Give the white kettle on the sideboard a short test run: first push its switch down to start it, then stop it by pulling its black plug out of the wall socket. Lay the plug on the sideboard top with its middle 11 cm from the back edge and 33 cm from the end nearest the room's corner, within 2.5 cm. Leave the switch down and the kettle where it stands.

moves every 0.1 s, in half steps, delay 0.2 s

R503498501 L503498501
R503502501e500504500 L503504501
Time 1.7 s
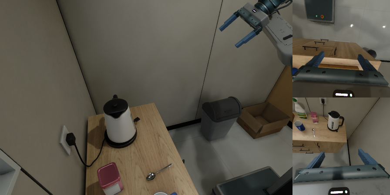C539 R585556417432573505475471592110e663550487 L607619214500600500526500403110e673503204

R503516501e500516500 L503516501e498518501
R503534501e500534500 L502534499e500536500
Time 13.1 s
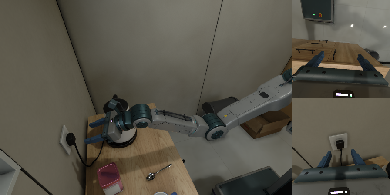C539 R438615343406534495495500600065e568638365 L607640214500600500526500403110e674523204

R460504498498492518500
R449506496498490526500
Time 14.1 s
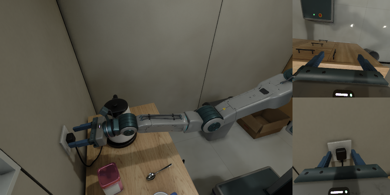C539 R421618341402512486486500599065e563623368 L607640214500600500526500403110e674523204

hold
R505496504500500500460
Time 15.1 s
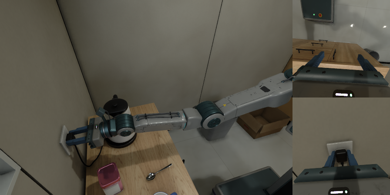C539 R420618340402512485485500599036e562621368 L607640214500600500526500403110e674523204

hold
hold
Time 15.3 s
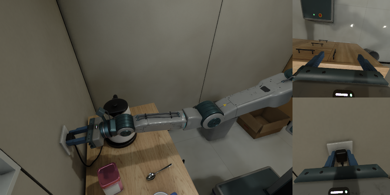C539 R420618340402512485485500599036e562620368 L607640214500600500526500403110e674523204

hold
hold
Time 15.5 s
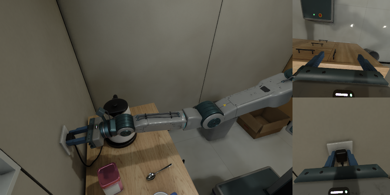C539 R420618340402512485485500599036e562620368 L608640214500600500526500403110e674523204

R517496508
R531496510500502500500
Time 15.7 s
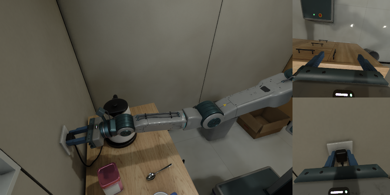C539 R420618340402512485485500599036e562620368 L607640214500600500526500403110e674523204

R546496515500504500500
R560496517
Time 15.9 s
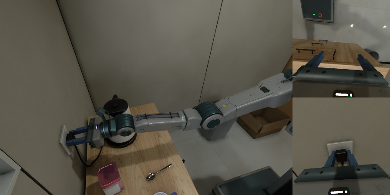C539 R420618340402512484484500599036e563624368 L607640214501600500526500403110e674523204

R574496520
R579496524499508498500
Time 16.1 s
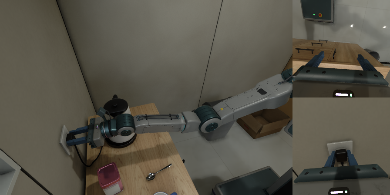C539 R421618340402511484484500599037e564629369 L606640214501600500526500403110e674523204

R553492522
hold
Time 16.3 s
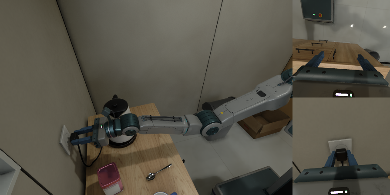C539 R429617343402512486486500599035e568639370 L608640214500600500525500403110e675523204

R492508498
hold
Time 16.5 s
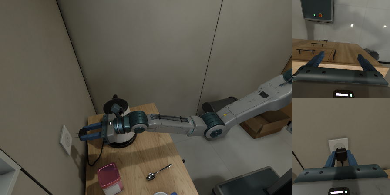C539 R432616344401512488487500599035e569641370 L609639215500600500525500403110e674523204

hold
R507490503
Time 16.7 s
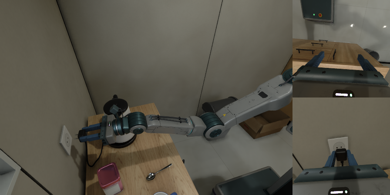C539 R430618343402512487487500599035e569640369 L607640214500600500526500403110e673523204

R508492504
R505494504
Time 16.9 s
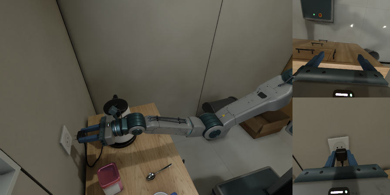C539 R431618343402512487487500599035e569640369 L607640214500600500526500403110e674523204

R505496504
hold
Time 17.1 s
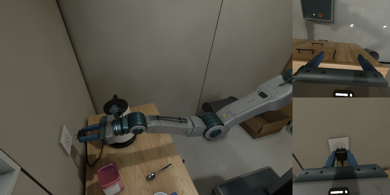C539 R431617343402512487487500599035e569640369 L608639214500600500526500403110e674523204

hold
hold
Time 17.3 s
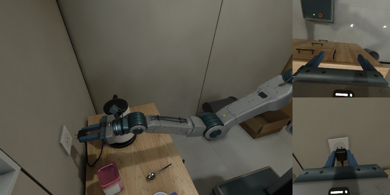C539 R431618343402512487487500599035e569641370 L607640214500600500526500403110e674523204

R504494502
hold
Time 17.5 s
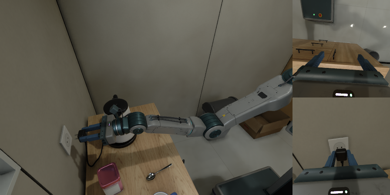C539 R431617344402512487487500599035e569641370 L607640214500600500526500403110e674523204

R501498502500500500509
R503510505501504502500
R506526513499510503500
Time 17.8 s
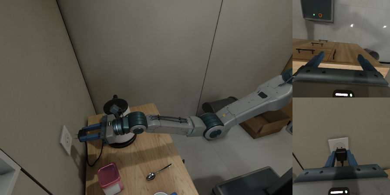C539 R431617344402512487487500599035e569641369 L608640214500600500526500403110e674523204

R509554520501520504500
R508578526500526507509
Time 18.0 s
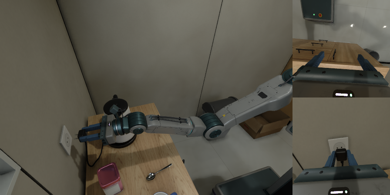C539 R431618344401512489489500599035e570642369 L607640214500600500526500403110e674523204

R504590527500526507500
R500590524499522506509
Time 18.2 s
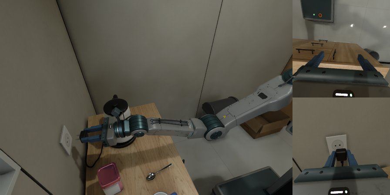C539 R432624346401510496496500600036e572646368 L608640214500600500526500403110e674523204

R495582521501516504500
R491580516501512504500
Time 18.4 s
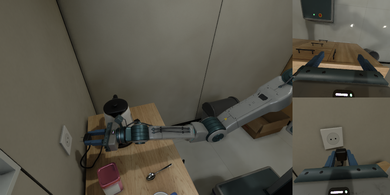C539 R432634349400507506505500600036e573648367 L608640214500600500526500403110e674523204

R486578512
R483576511499504503500
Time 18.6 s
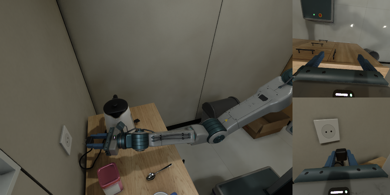C539 R432640350401506509509499600036e573648367 L608640214500600500525500403110e674523204

R488570511497502499500
R497558507498502497500
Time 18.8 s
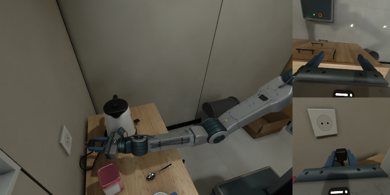C539 R430647351401505511511499599036e572646367 L608640214500600500526500403110e674523204

R511540505498502489500
R526526502497502485500
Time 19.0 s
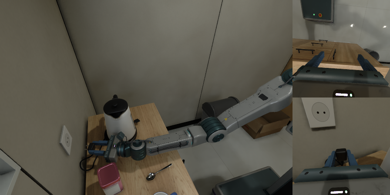C539 R429654352401505512512500599036e571644367 L607640214500600500526500403110e674523204

R535520498495500479500
R541522496496500473509
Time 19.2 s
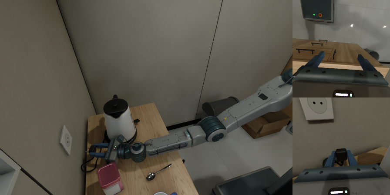C539 R430658352401509513513500599036e572647367 L608640214500600500526500403110e674523204

R540526495497500471500
R538530496496498469500
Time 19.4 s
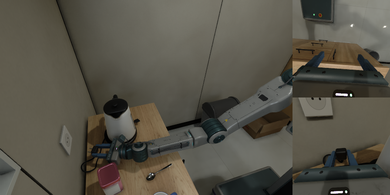C539 R433659352402515513513500599036e575652367 L608639214500600500526500403110e674523204

R534534496495498467500
R529536497495498465500
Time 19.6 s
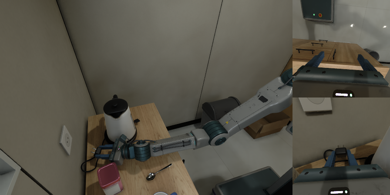C539 R436662351404524513513500599036e577655367 L607640214500600500526500403110e674523204

R525536498495500467500
R523530499496500473500
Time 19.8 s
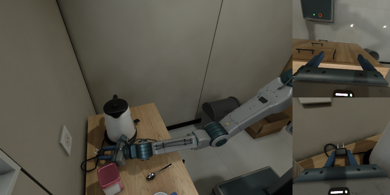C539 R439666351407534512513500599036e578656367 L607640214500600500526500403110e674523204

R525522498498500479500
R527512496498500487500
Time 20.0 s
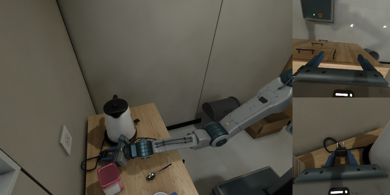C539 R441669351411544511513500599036e578655367 L608640214500600500526500403110e674523204

R525506498499500491500
hold
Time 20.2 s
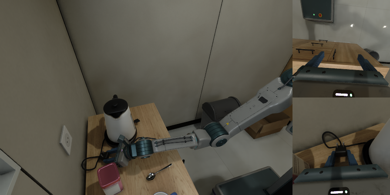C539 R443671350414549511513500599036e578656367 L607640214500600500526500403110e674523204

hold
hold
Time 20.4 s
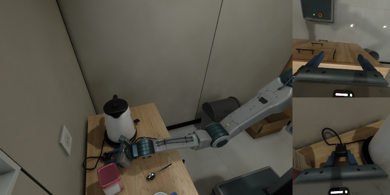C539 R446672350415551511513500599036e579657367 L608640214500600500526500403110e674523204

hold
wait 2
R498500501
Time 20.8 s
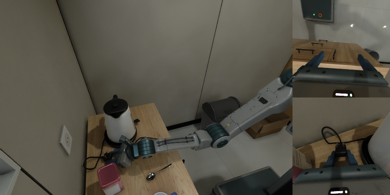C539 R446672350415551511513500599036e579657367 L607640214500600500526500403110e674523204

R496500501
hold
hold
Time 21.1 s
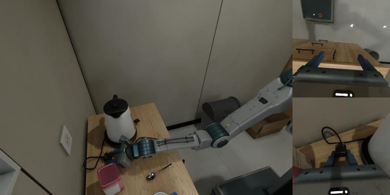C539 R445672350415551511513500599036e579657367 L608640214500600500526500403110e674523204

hold
R501498502500500500526
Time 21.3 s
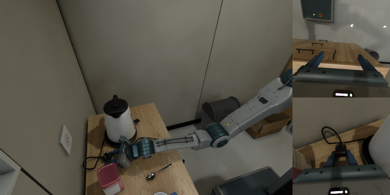C539 R445672350415551511513500599036e579657367 L607640214500600500526500403110e674523204

hold
hold
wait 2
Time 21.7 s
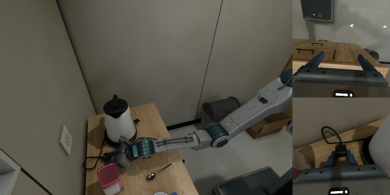C539 R445673350415551511513500599036e579657367 L608640214500600500526500403110e674523204

hold
R503496501
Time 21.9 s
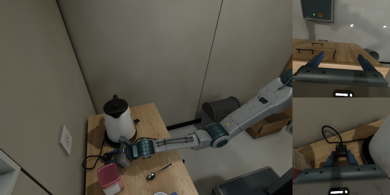C539 R445673350415551511513500599059e579656367 L608640214500600500526500403110e674523204

R507480500
R514460500
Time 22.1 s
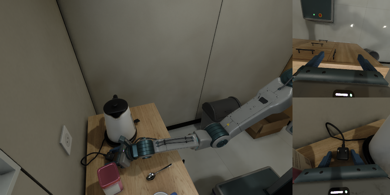C539 R445673350415551511513500599062e579656367 L608640214500600500526500403110e674523204

R523442499499500498500
R535432498
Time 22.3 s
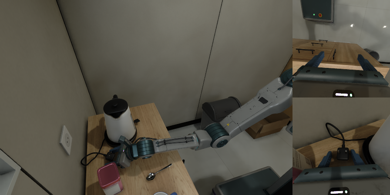C539 R445671349415551511513500599062e579657367 L607640214500600500526500403110e674523204

R556426493499500496500
R575424490499500491500
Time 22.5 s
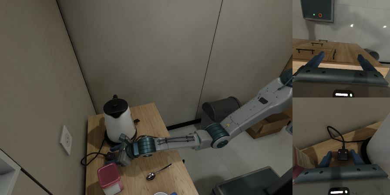C539 R448666349415552511513500599062e580658366 L607640214500600500526500403110e674523204

R592426486499500488500
R601426485498500487500
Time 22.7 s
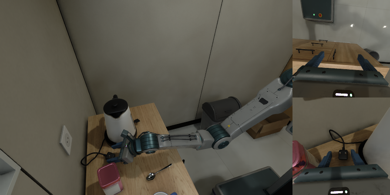C539 R453659348416553511513500599062e582660365 L607640214500600500526500403110e674523204

R601432485498500487500
R595434486499500488500
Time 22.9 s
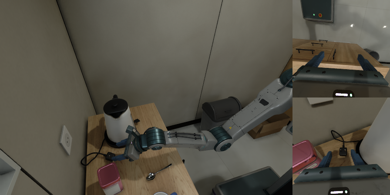C539 R461652347418556510513500599062e585663363 L607640214500600500526500403110e674523204

R577448489499500491500
R556462493500500493500
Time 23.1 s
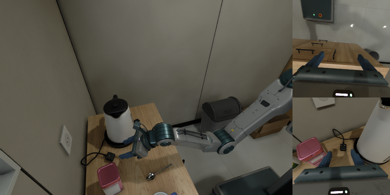C539 R471646345420559510512500599062e587664360 L608640214500600500526500403110e674523204

R532478497
hold
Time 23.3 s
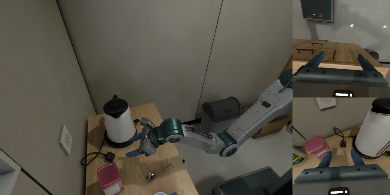C539 R478641344422561510512500599062e588664358 L608640214500600500526500403110e673523204

hold
hold
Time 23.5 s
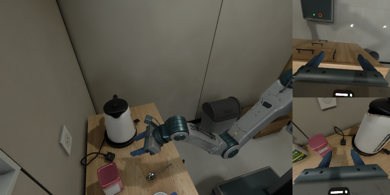C539 R480640344423562510512500599062e589664357 L608640214500600500526500403110e673523204

hold
hold
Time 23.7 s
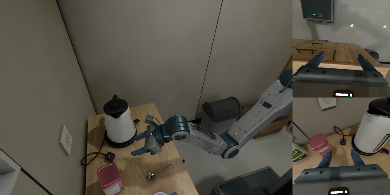C539 R480640344423563510512499599062e589664357 L607640214500600500526500403110e673523204

hold
hold
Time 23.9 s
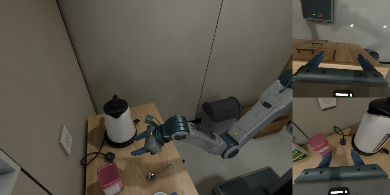C539 R480640344423563510512499599062e589664357 L607640214500600500526500403110e673523204

hold
hold
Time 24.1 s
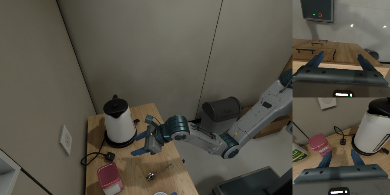C539 R480640344423563510512499599062e589664357 L608640214500600500526500403110e674523204

hold
hold
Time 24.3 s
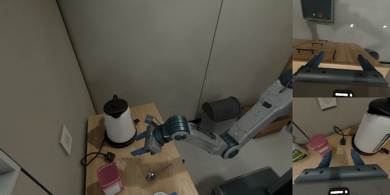C539 R480640344423563510512499599062e589664357 L608640214500600500526500403110e674523204

done
